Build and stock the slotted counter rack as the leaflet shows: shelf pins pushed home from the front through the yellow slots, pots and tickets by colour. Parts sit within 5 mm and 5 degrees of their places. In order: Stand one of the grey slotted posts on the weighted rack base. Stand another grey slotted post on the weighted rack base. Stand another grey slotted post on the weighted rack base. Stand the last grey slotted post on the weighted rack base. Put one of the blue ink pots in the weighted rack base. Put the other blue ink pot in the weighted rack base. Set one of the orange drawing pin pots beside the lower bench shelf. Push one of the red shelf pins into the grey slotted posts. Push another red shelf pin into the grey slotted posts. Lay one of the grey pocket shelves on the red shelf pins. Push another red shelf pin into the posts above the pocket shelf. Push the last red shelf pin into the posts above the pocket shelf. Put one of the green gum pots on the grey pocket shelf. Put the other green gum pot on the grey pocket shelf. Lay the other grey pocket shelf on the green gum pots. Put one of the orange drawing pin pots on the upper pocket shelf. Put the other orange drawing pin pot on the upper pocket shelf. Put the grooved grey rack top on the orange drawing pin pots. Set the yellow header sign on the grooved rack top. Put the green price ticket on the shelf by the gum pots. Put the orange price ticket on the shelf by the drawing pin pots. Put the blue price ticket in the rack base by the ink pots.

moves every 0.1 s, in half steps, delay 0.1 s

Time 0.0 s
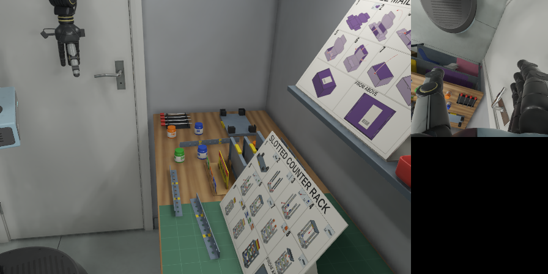C527 R360600608500600500454500589153t500408676i530590678m500590678r470590678e343458518

hold
B504500497
B513500491
B526500482
B539499472
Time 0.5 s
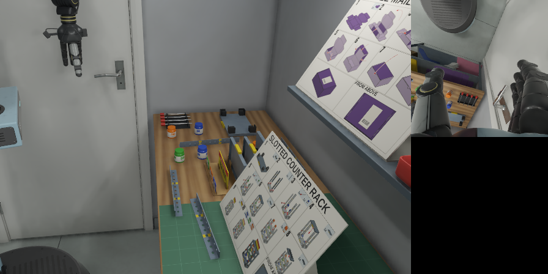C527 R367600609500600500456500590153t500408676i530590678m500590678r470590678e349458520

R504500499 B550498464
R504500499 B559498459
B565498456
B568497453
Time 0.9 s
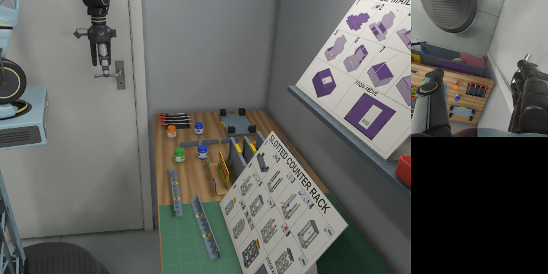C527 R397600611500600500464500593153t500408676i530590678m500590678r470590678e366458524

B567497452
B564497456
R499500498 B558498461
B549498467
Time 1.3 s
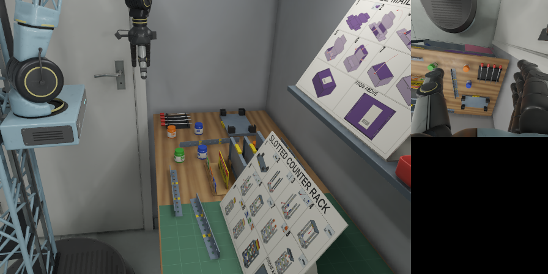C527 R442600609500600500478500598153t500408676i530590678m500590678r470590678e403458527

B537499474
B524499483
R494498502 B511500493
hold
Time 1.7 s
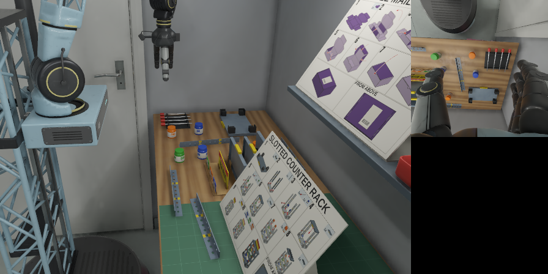C527 R459600607499600500484500599153t500408676i530590678m500590678r470590678e415458527

hold
hold
R502500499
hold
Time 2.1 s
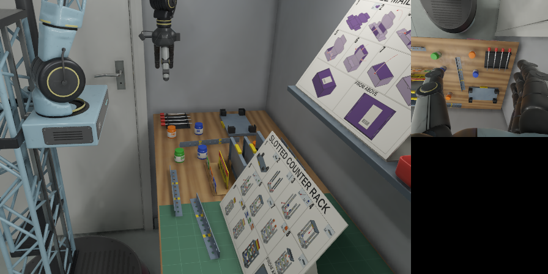C527 R458600607500600500483500599153t500408676i530590678m500590678r470590678e415458527

hold
R502502499500504500500
R502506496500510500500t500501500i500499500m500499500r500499500
R504512492500518500500t500505500i500495500m500495500r500495500
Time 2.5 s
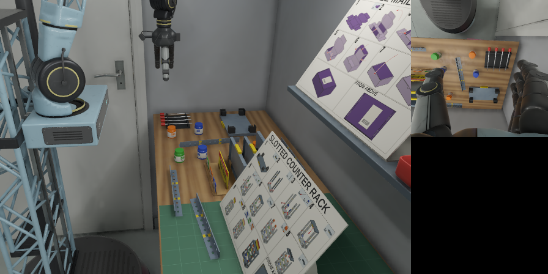C527 R458601607500600500487500599153t500408676i530590678m500590678r470590678e415458527

R507518488500526500500t500508500i500492500m500492500r500492500
R508522487500532500500t500510500i500490500m500490500r500490500
R508522487500534500500t500510499i500490499m500490499r500490499
R507522486500536500500t500509499i500490499m500490499r500490499
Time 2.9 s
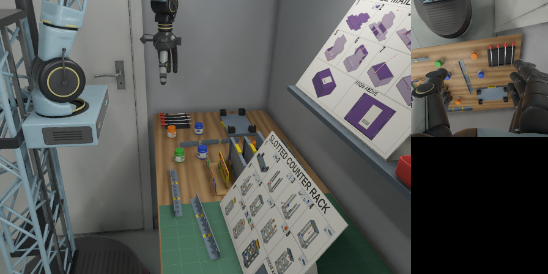C527 R460605604500600500508500600135t500419676i530578678m500578678r470578678e417459529

R509524484500538500500t500507500i500490500m500490500r500490500
R510526483500540500500t500506500i500490500m500490500r500490500
R509524484500540500500t500507500i500489500m500489500r500489500
R509524484500540500500t500507499i500489500m500489500r500489500
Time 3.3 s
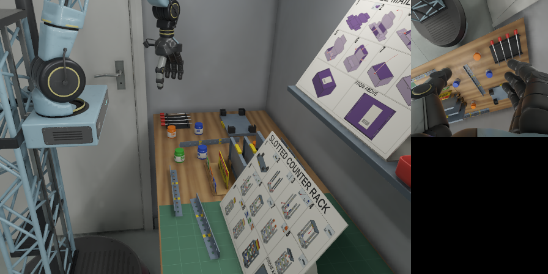C527 R462609602499600500532500595117t500426676i530566678m500566678r470566678e418460530

R509524484500538500500t500508499i500489500m500489500r500489500
R510526483502538499500t500508500i500489500m500489500r500489500
R509524484501538497500t500509500i500489500m500489500r500489500
R509524484499538498500t500510500i500489500m500489500r500489500
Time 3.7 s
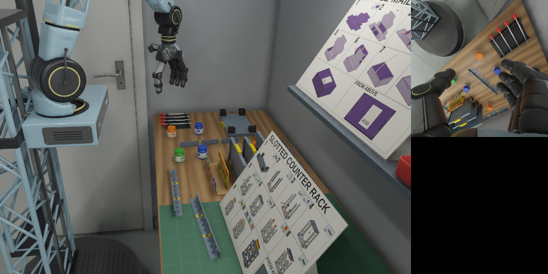C527 R463614598500600500557500582094t500435676i530553678m500553678r470553678e420460532

R507524486500536500500t500511500i500489500m500489500r500489500
R510524486500536500500t500511500i500489500m500489500r500489500
R509524484500538500500t500510500i500488500m500488500r500488500
R509524484500540500500t500510500i500488500m500488500r500488500
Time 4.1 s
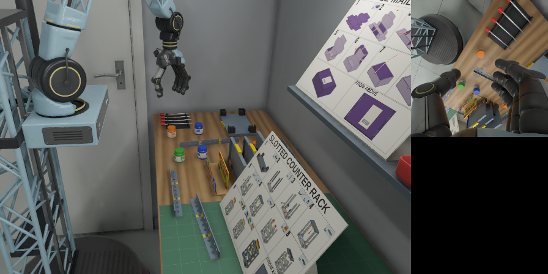C527 R465619596500600500576500565069t500447676i530539678m500539678r470539678e421462534

R509524484500540500500t500511500i500488500m500488500r500488500
R509524484500538500500t500512500i500489500m500489500r500489500
R509526484500538500500t500512500i500489500m500489500r500489500
R509526484502538499500t500512500i500495500m500495500r500495500
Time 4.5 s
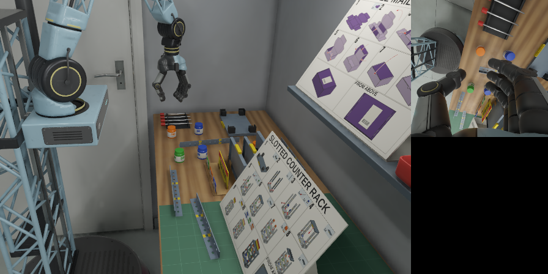C527 R467625592499600500593501538039t500461676i530523678m500523678r470523678e424463538

R509524484501538497500t500512500i500495500m500495500r500495500
R509522484499538498500t500512500
R510524486500536500500t500505500i500499500m500499500r500499500
R510524486500536500500t500506498i500496499m500496499r500496499
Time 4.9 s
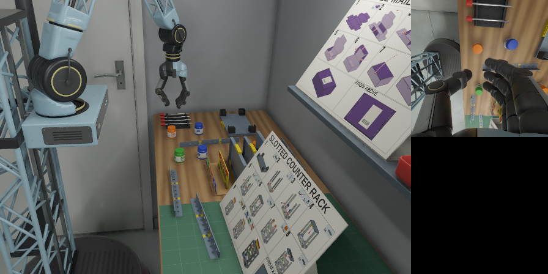C527 R469630589500600500599500511022t500474676i530519678m500519678r470519678e426465541

R509524484500538500500t500502500i500499500m500499500r500499500
R507524486500540500500t500505500
R509526484500540500500
R509524484500538500500t500505498i500497499m500497499r500497499
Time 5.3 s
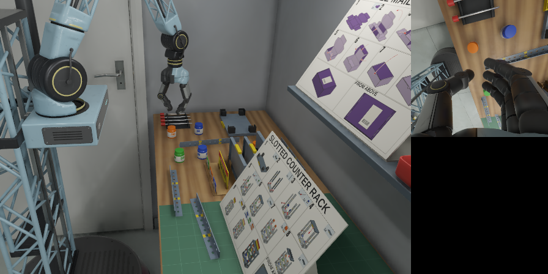C527 R471635587500600500599500487018t500477676i530518678m500518678r470518678e428466544

R509524484499538498500t500501500i500501500m500501500r500501500
R509524484499538498500i500501500m500501500
R509524484502536499500
R510522486502536499500
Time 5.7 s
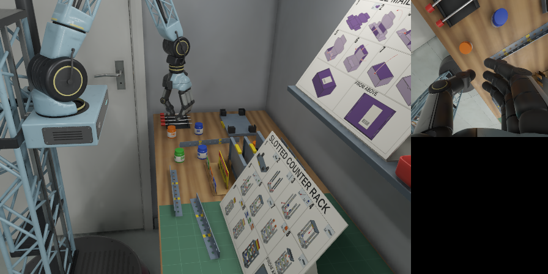C527 R473641583500600500591500458016t500479676i530518678m500518678r470518678e430469548

R509524484500538500500
R508526487500540500500
R509526484500540500500
R509524482500538500500
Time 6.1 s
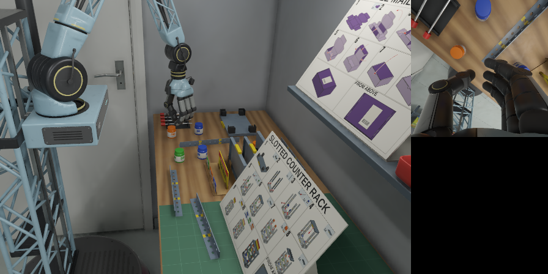C527 R475646580500600500575500434016t500479676i530518678m500518678r470519678e433472552

R509524484499538498500
R509524484499540498500
R509526484500540500500
R510524483502538499500
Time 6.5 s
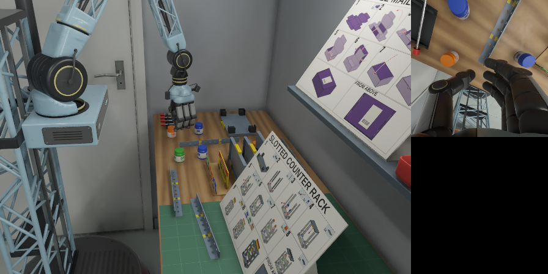C527 R477651577500600500554500416016t500479676i530518678m500518678r470519678e436475556

R510522486500534500500
R507520488500532500500
R508520490500530500500
R505516489500524500500
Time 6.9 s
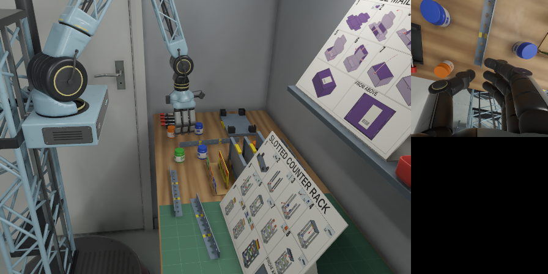C527 R478655575500600500536500407016t500479676i530518678m500518678r470519678e439477558

R503510493500514500500
R501502497500506500500
hold
hold
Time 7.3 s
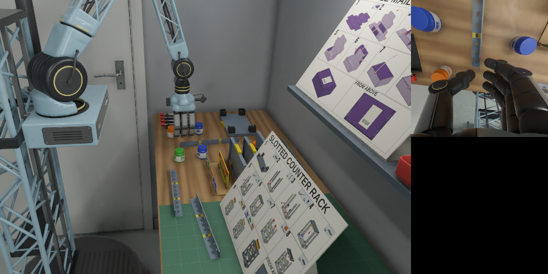C527 R479657573500600500527500404016t500479676i530518678m500518678r470519678e441479559

R500500500
R500502500
R500510500
R500520500
R501534502500502500500
R501544502
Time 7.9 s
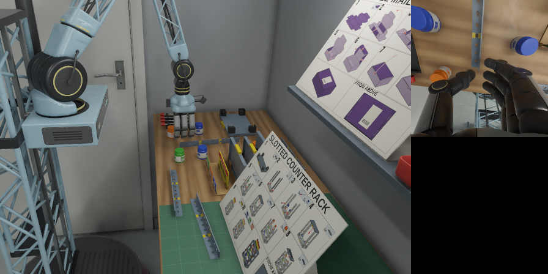C527 R479659573500600500527500404016t500479676i530518678m500518678r470519678e444482560

R501544502
R500538500
R500526500
R500516500
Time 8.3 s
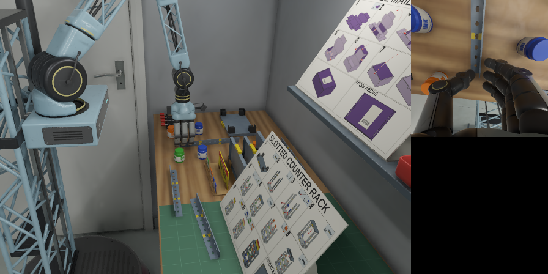C527 R479668574499600500526500403016t500479676i530518678m500518678r470519678e451487563

hold
hold
hold
Rt500503500i500497500m500497500r500497500
Rt500505500i500496500m500496500r500495500
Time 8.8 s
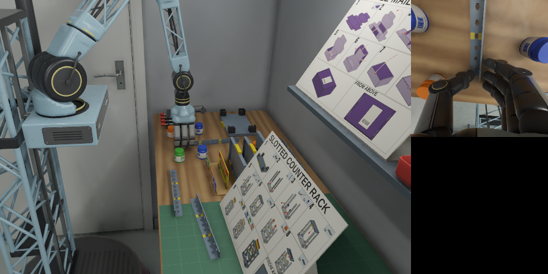C527 R479669574500600500526500403016t500479676i530518678m500518678r470519678e451488563

Ri500496500m500496500
Rt500505500i500495500m500495500r500495500
Rt500504500i500495500m500495500r500495500
Rt500504500i500495500m500495500r500495500
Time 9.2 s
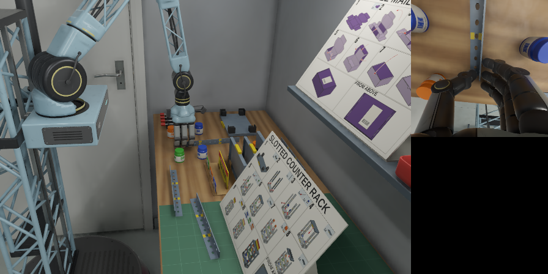C527 R479669574500600500526500403007t500484676i530514678m500514678r470514678e451488563

Rt500504500i500495500m500495500r500495500
Rt500504500i500499500m500496500r500496500
Rt500502499i500499499m500499499r500500499
Rt500504498i500498499m500498499r500500499
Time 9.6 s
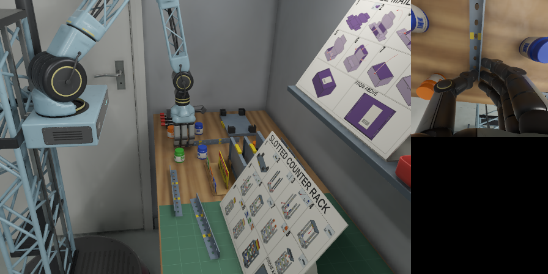C527 R479669574500600500526500403000t500487676i530510679m500510679r470508678e451488563

Rt500505497i500497498m500498498r500500499
Ri500496499m500496499r500498500
Rt500505498
R500496500m500496499
R502490499
R503474501
R507456503499500498500
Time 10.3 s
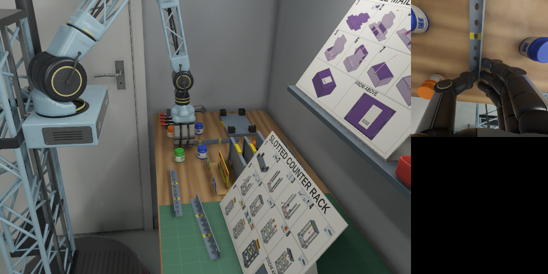C527 R479668574500600500526500403000t500488675i530510678m500510678r470506677e450486562

R513432505
R522410507496500498500
R536396510494500499500
R545390513492500498500
